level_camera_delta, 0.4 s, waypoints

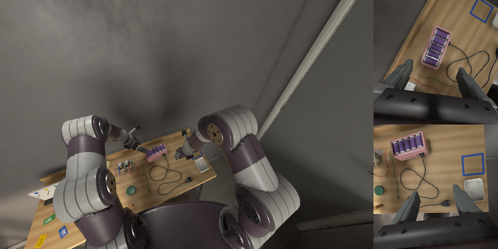R -25 649 387, -26 92 30, 87 9 49, 71. L -291 678 468, 32 91 28, 68 -1 -73, 94. Base. Camera 1721, 0 71 70, 100 0 0

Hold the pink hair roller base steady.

R431543547501500500482 L511542523500515501500 B500501499
